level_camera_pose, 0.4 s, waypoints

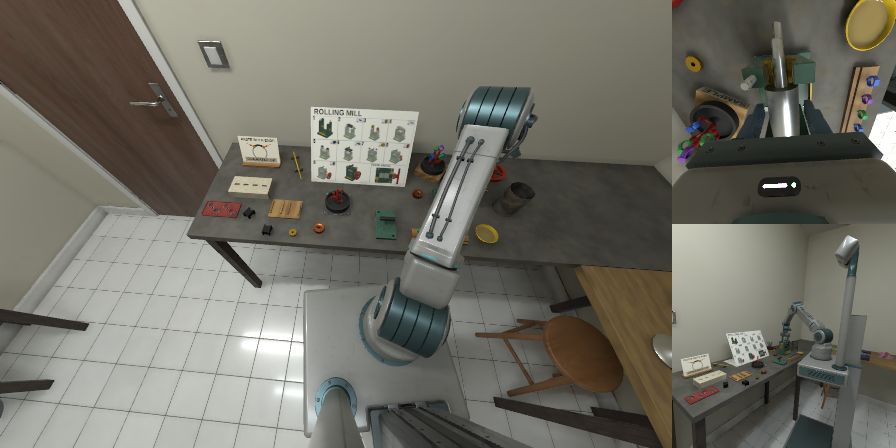R 492 631 590, 1 100 0, -9 0 -100, 56. Base. Camera 1565, 0 85 53, 100 0 0
R623658397501600500491500400056 B500500500

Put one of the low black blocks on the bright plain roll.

R623655397502600500491500400056
